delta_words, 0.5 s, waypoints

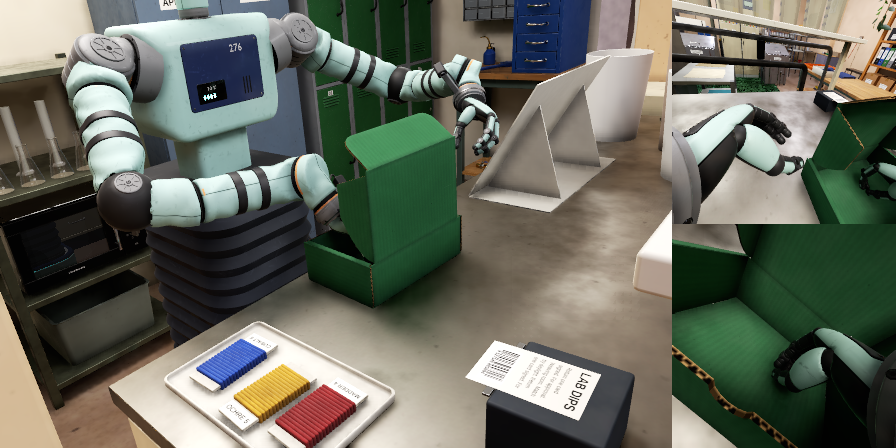R 32 443 831, 18 98 11, 74 -6 -67, 0, tips 13 36 102, 17 49 104, 4 46 102. L 221 274 959, -54 62 -57, -74 -2 68, 30, tips 13 -18 105, 18 -61 105, 4 -60 105. Base. Camera 456, -4 39 92, 100 9 0

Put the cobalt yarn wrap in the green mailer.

R left 2 up 17 away 1 tipaway 1 open 7t500495502i500500500m500504503 L right 2 down 1 near 1 open 1t500501500i500499500m500500500 B500500500
